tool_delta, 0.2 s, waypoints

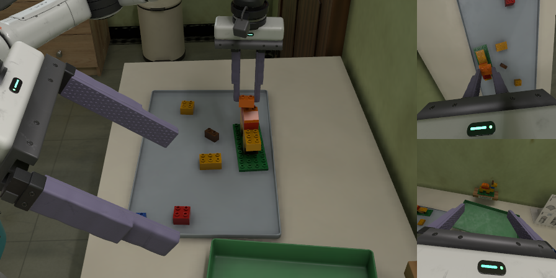R -52 335 343, 79 61 4, 5 0 -100, 128. L 64 620 885, -1 100 -1, -100 0 8, 30. Base. Camera 774, -2 64 77, 100 3 0

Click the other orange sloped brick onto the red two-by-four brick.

R500500500 L463497512500499487491 B500500500
